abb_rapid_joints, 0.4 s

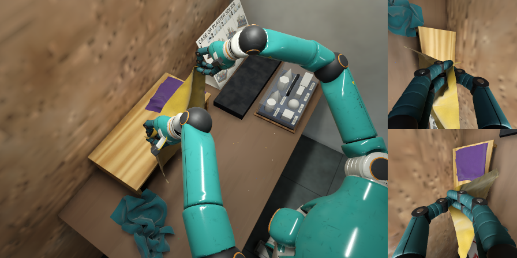R joints 110 67 -60 83 -101 84 39, 625 -254 482, 68 2 -73, -73 -2 -68, 0, tips 0 -4 142, 12 -2 144, -12 6 147. L joints 142 37 -111 74 -79 66 64, 619 31 445, 67 8 -74, 74 -2 67, 0, tips 0 -1 143, 12 -6 147, -12 -2 147. Torso joints 478. Base. Camera 278 268 1121, 31 -41 -86, -83 -55 -4
T_ROB_R: MoveAbsJ [109.6,67.2,-60.4,82.9,-101.1,84.2,39.3], vmax, fine, tool0;
T_ROB_R: g_MoveTo 0.0;
T_ROB_R: Set_thumb [0.0,-4.0,142.3];
T_ROB_R: Set_index [11.5,-1.7,144.0];
T_ROB_R: Set_middle [-11.5,5.8,146.8];
T_ROB_L: MoveAbsJ [142.4,36.5,-110.7,73.7,-79.4,65.8,64.2], vmax, fine, tool0;
T_ROB_L: g_MoveTo 0.0;
T_ROB_L: Set_thumb [0.0,-0.9,142.8];
T_ROB_L: Set_index [11.5,-6.1,147.3];
T_ROB_L: Set_middle [-11.5,-1.8,147.2];
Set_torso [477.7];
Set_base [0.0,0.0,0.0];

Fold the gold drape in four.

T_ROB_R: MoveAbsJ [109.6,67.5,-60.3,83.2,-101.0,84.4,39.4], vmax, fine, tool0;
T_ROB_R: Set_thumb [0.0,14.1,131.0];
T_ROB_R: Set_index [11.5,-14.8,136.4];
T_ROB_R: Set_middle [-11.5,-13.5,136.4];
T_ROB_L: MoveAbsJ [143.5,32.2,-112.9,70.7,-80.5,71.1,63.2], vmax, fine, tool0;
T_ROB_L: Set_thumb [0.0,-20.3,130.6];
T_ROB_L: Set_index [11.5,15.6,136.2];
T_ROB_L: Set_middle [-11.5,18.0,135.8];
Set_base [0.0,-0.1,0.0];
